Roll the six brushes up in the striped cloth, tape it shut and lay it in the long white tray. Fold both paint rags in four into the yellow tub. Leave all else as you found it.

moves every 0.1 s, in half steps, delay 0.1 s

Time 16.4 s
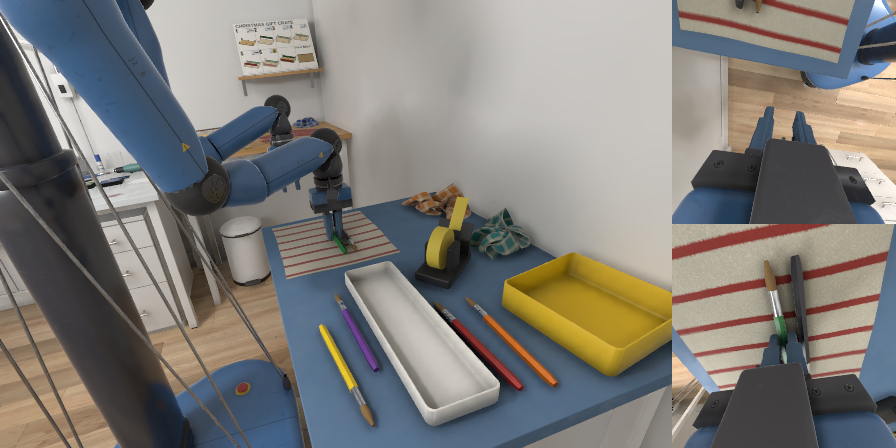C525 R491600440500600500596500529012e444539375 L460583490504598483404499471029e395544452

hold
R500500500500500500510
R500500500500500500506
hold
hold
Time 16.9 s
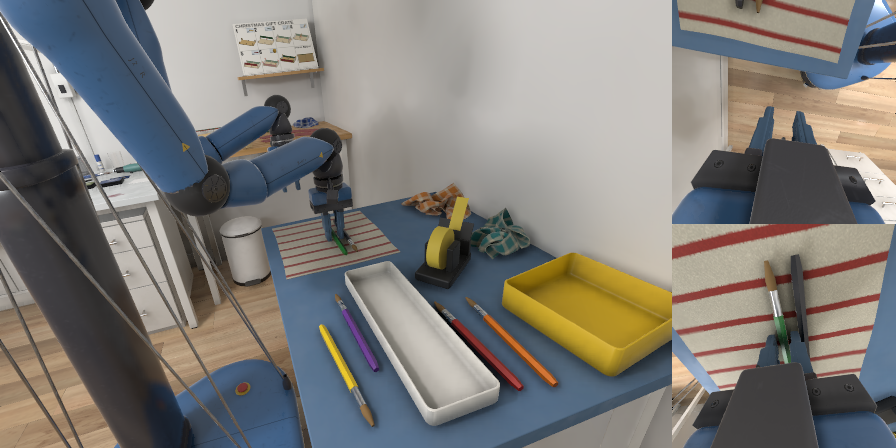C525 R491600440500600500596500529022e444539375 L460583490504599483404499471029e395544452

hold
hold
hold
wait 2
R500480500
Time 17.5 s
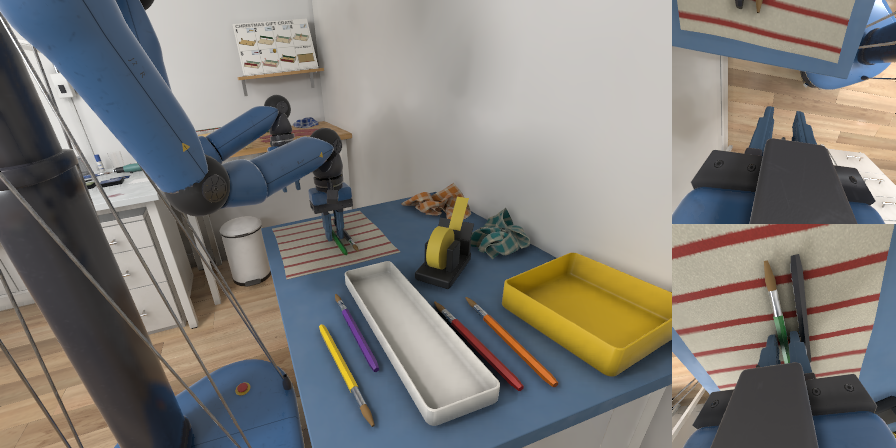C525 R491600440500600500596500529018e444539375 L460583490504599483404499471029e395544452

R500464500
R499466494
R499472484500500500503
R501476467
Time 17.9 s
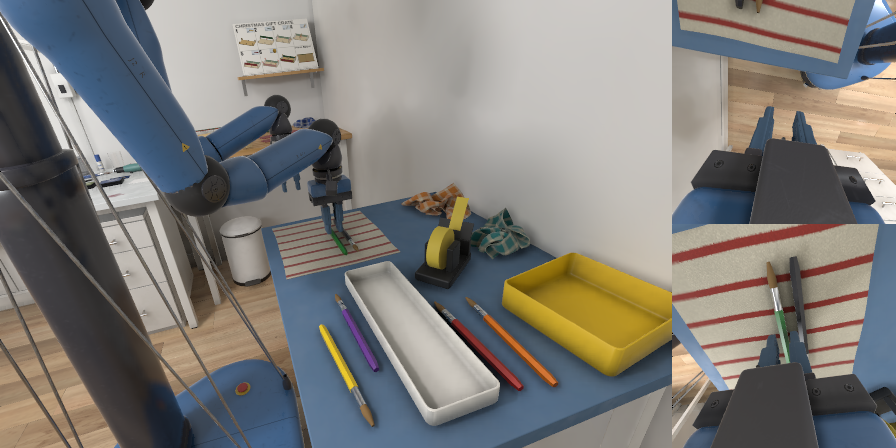C525 R491595439500600500596500529018e444539375 L460583490504599483404499471029e395544452

R502480449500500500504
R503482432
R502484418
R504486407
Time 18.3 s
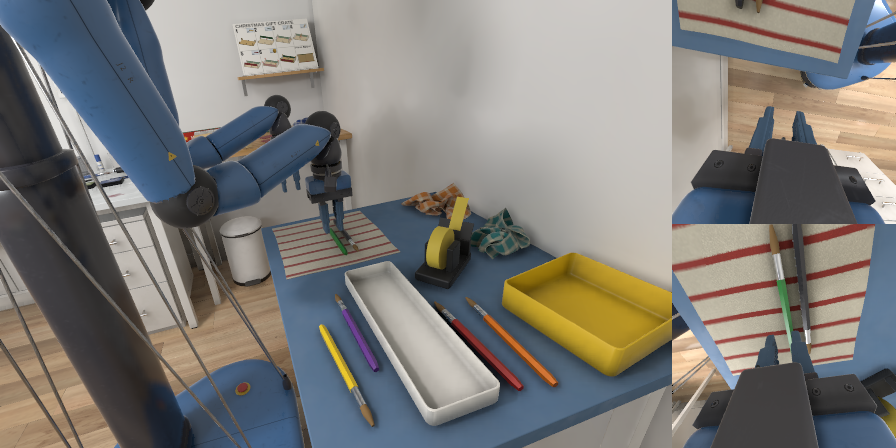C525 R492590429500600501596500529022e440541368 L460584490504598483404499471029e395544452

R505486403498500500504
R504488399
R504492399
R502494402
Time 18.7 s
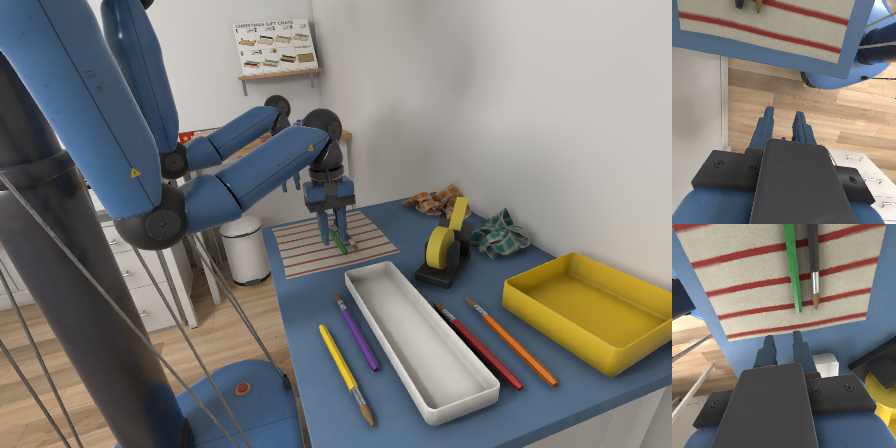C525 R493587407499600501596500529026e433543356 L460583490504598483404499471029e395544452

R503496405
R502500410
R502502412498498498500
R506504407498496498500
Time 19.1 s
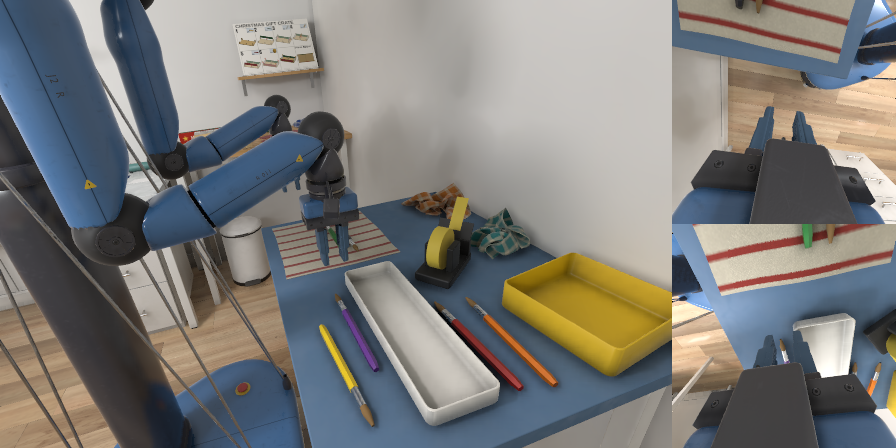C525 R493586386499600501596500529026e424544350 L460583490504598483404499471029e395544452

R506504401500496500500
R504506397500496500500
R504508397498496498500
R504510401498496498500
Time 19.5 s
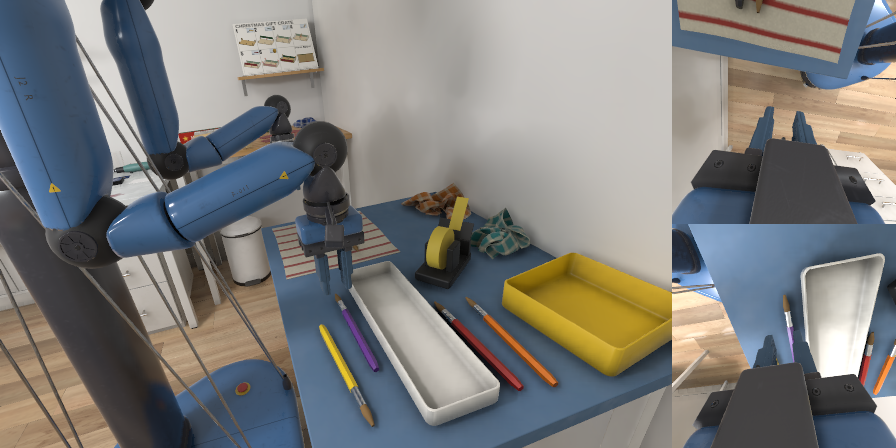C525 R494587364500600501595500532026e417543349 L460583490504598483404499471029e395544452

R506512407498496500500
R504514420498496500500
R505512434498496500500
R505512454498496500500
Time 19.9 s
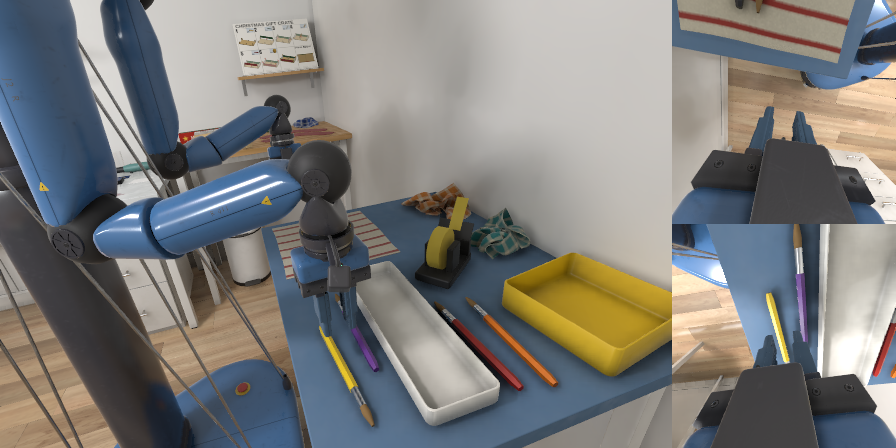C525 R495589344500600501594500535026e416543352 L460583490505598483404499471029e395544452

R502514471
R499518486498498498500
R501520496
R500524500500500500500
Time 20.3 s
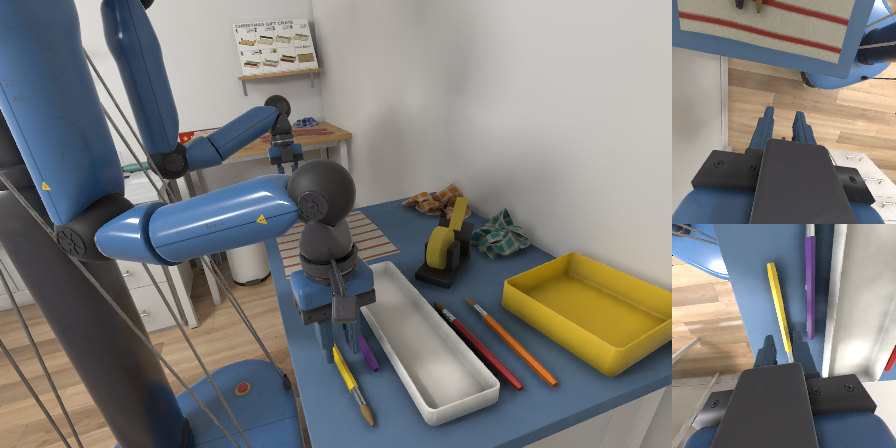C525 R495592337500600500593500537026e417543353 L460583490504599483404499471029e395544452

R500528502
R500530500
R500530500
R500518500
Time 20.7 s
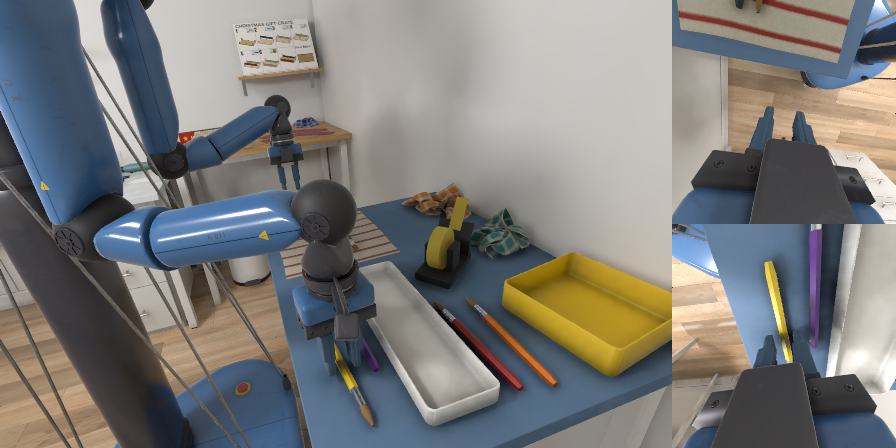C525 R495598337500600500593500537026e417543353 L460583490504599483404499471029e395544452

hold
hold
hold
hold
R500500500500500500481
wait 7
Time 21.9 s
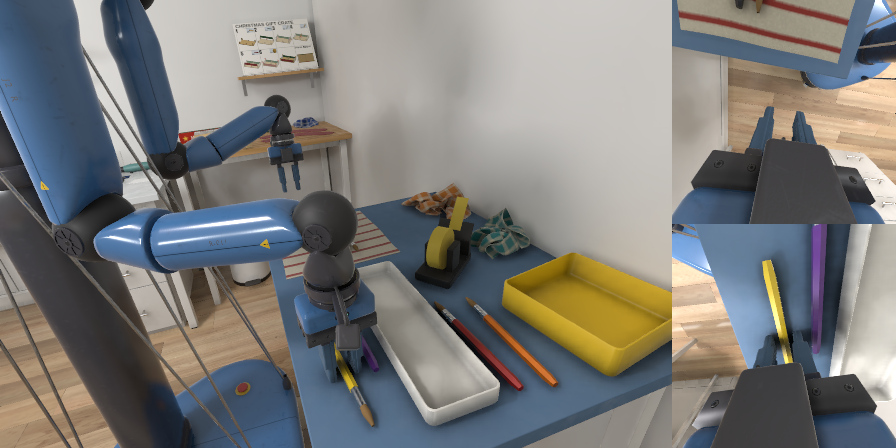C525 R495601337500600500593500537026e417543353 L460583490504599483404499471029e395544452

hold
hold
hold
hold
R500472500
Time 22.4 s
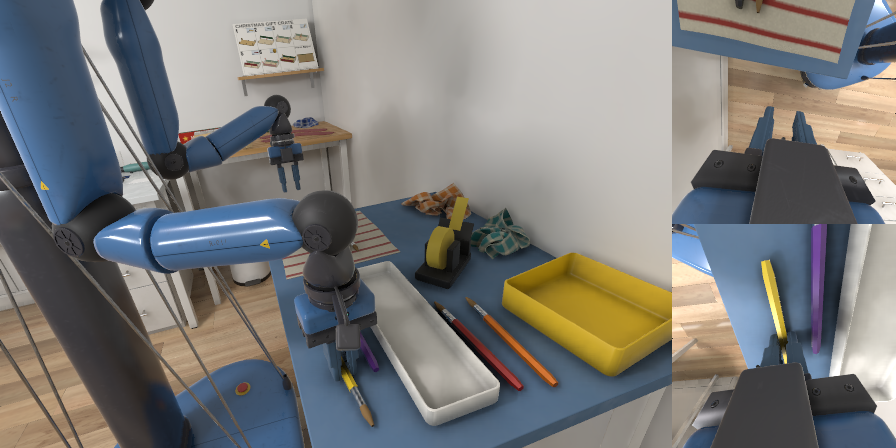C525 R495601337500600500593500537012e417543353 L460583490504599483404499471029e395544452

R500448500
R500448500
R500458502
R500470510
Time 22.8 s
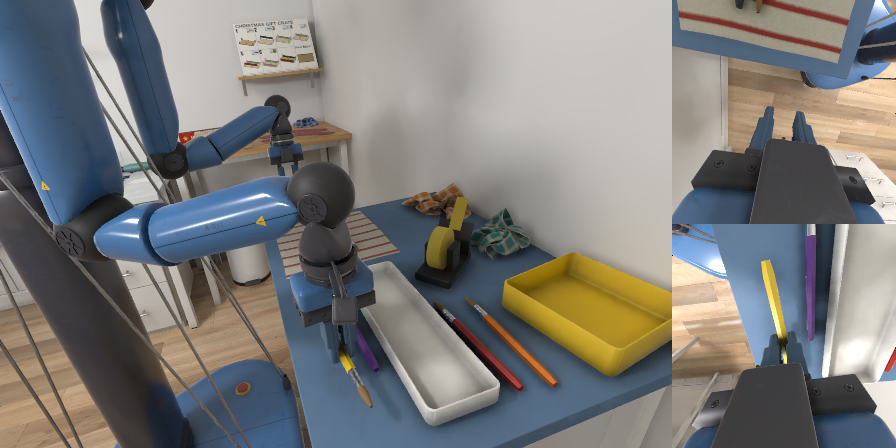C525 R495591337500600500593500537012e417543353 L460583490504599483404499471029e395544452

R500482522500502500500
R500486541500504500500
R498488560500504500500
R499490576500504500500
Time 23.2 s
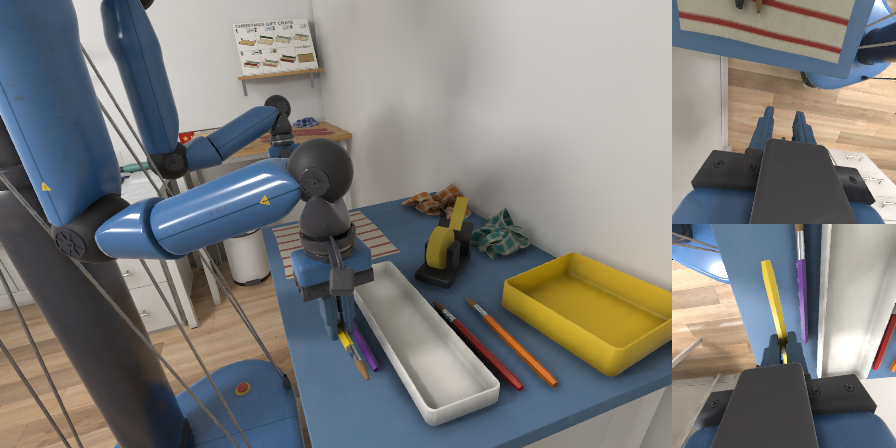C525 R495587344500600500594500535012e417543352 L460583490504599483404499471029e395544452

R500490588502504500500
R499490596502504500500
R500492602502504502500
R501496604502504502500
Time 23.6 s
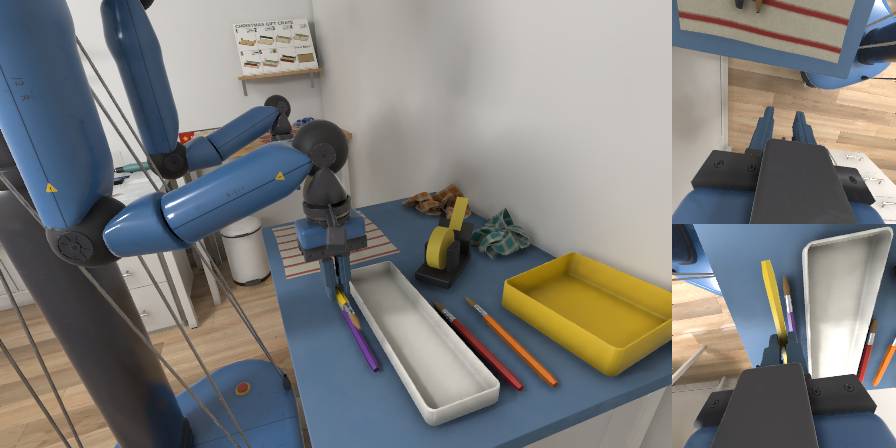C525 R495585364500600499595500532012e417543350 L460583490504599483404499471029e395544452

R500496602502504500500
R501496598502504500500
R500498592
R500502592
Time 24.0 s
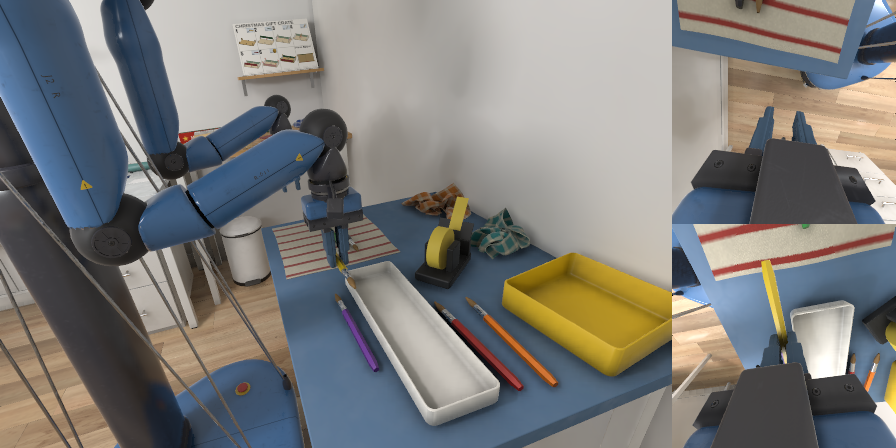C525 R495584386500600500595500530012e425544350 L460583490504599483404499471029e395544452

R501504594
R501506598
R500508602
R501510604
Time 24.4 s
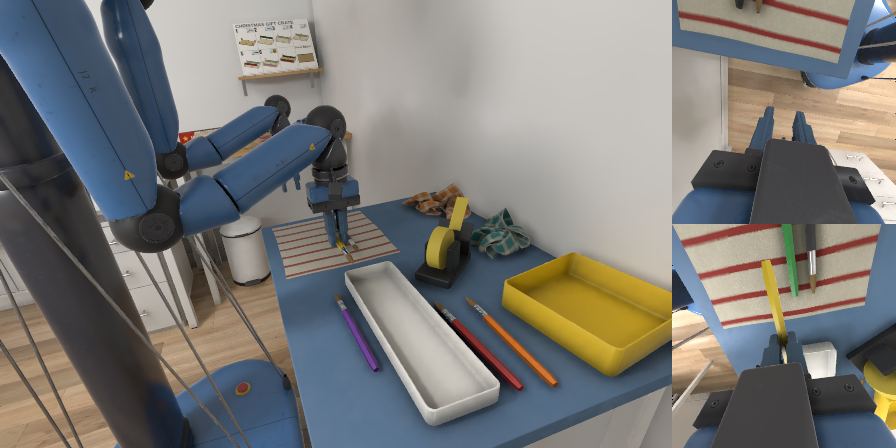C525 R495585407500600500596500530012e433543356 L460583490504599483404499471029e395544452

R500512602
R501514596
R501514587502502500500
R501514573
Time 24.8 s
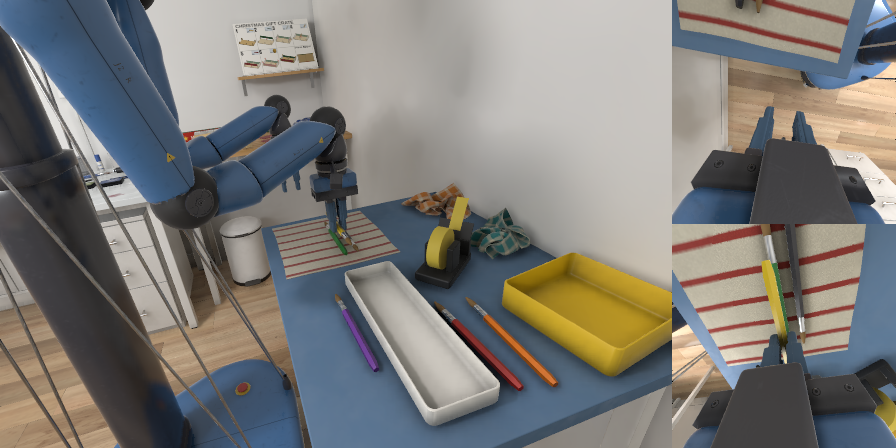C525 R495588429500600500596500529012e442541368 L460583490504599483404499471029e395544452

R499516557
R500516539
R500514520
R502516508
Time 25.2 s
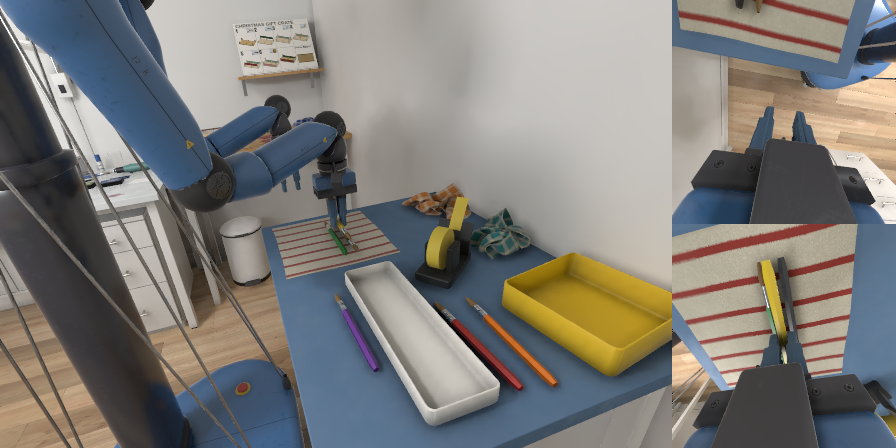C525 R494592440500600500596500529012e446538376 L460583490504599483404499471029e395544452

R502518502
R500520498
R500518498
R500512500
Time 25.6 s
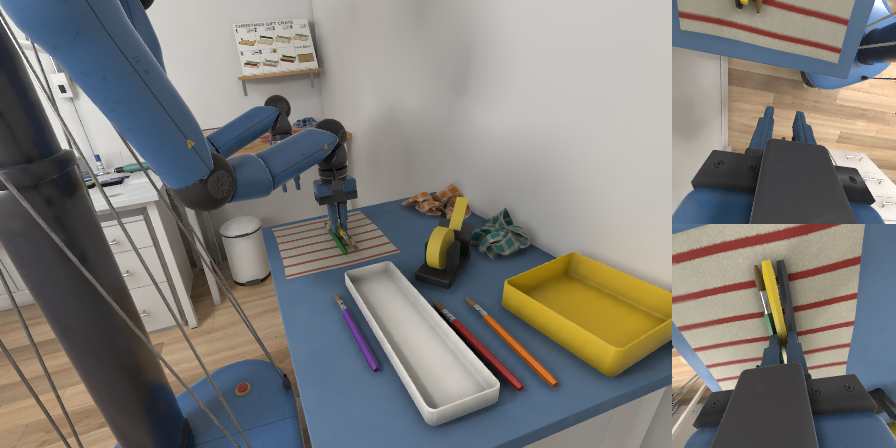C525 R494596441500600500596500529012e446538377 L460583490504599483404499471029e395544452

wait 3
R500498500500500500510
R500498500500500500508
hold
hold
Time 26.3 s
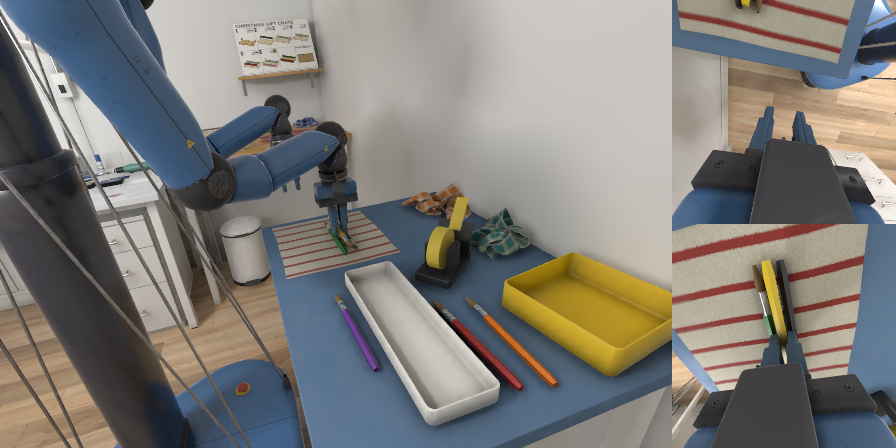C525 R495597441500600500596500529012e446538377 L460583490504599483404499471029e395544452

hold
hold
hold
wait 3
R500480500
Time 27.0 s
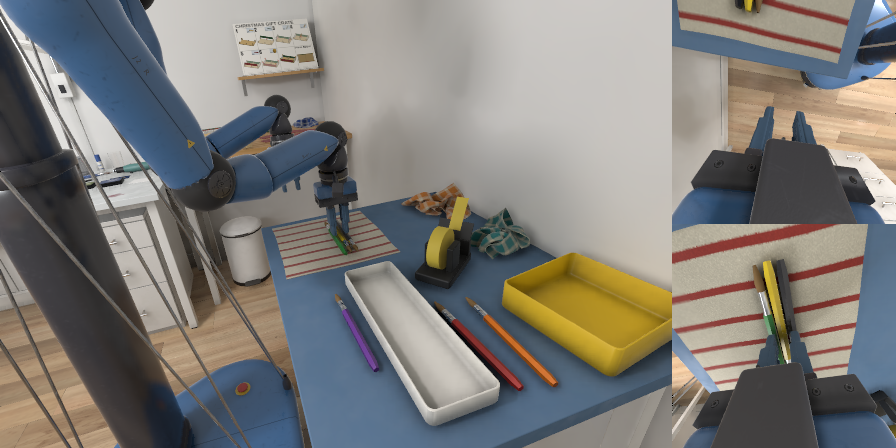C525 R495597441500600500596500529020e446538377 L460583490504599483404499471029e395544452

R500462498
R500466490
R501476475
R503480453
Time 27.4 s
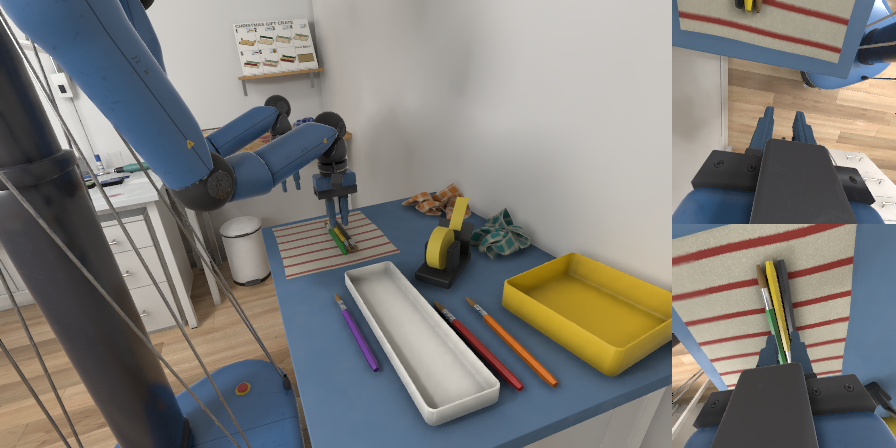C525 R495591440500600501596500529020e446538376 L460583490504598483404499471029e395544452

R504484432
R505486413
R504488399
R505490393
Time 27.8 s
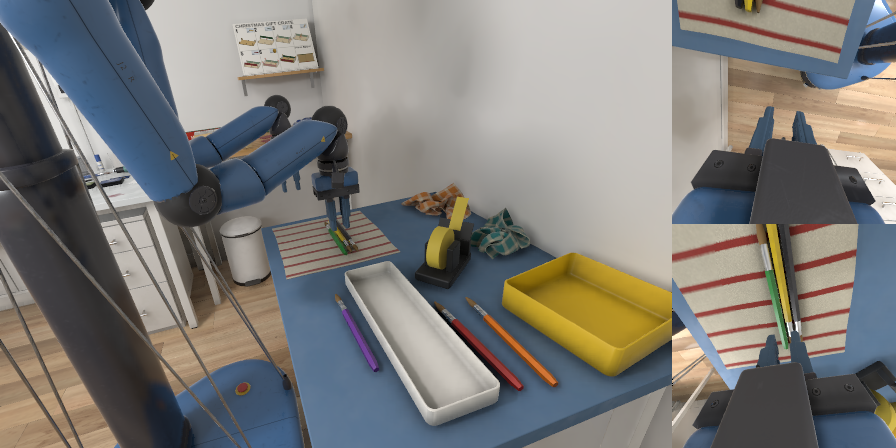C525 R496587426500600501596500529020e442541367 L460584490504598483404499471029e395544452

R507492393498500500500
R506496399
R505500405
R507502403499498496500
